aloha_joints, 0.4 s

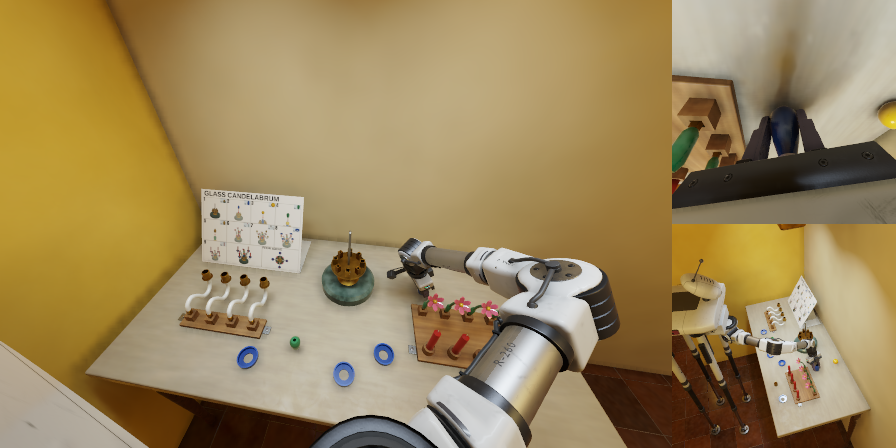R joints 38 101 -125 91 -103 63 115, 821 -74 804, 22 -32 -92, 83 56 0, 35. Torso joints 679. Base. Camera 250 32 1484, 73 29 -62, 37 -93 0
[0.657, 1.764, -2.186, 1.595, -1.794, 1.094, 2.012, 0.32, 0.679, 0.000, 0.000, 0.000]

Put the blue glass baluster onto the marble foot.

[0.678, 1.844, -2.130, 1.673, -1.748, 1.125, 1.978, 0.00, 0.679, 0.000, 0.000, 0.000]
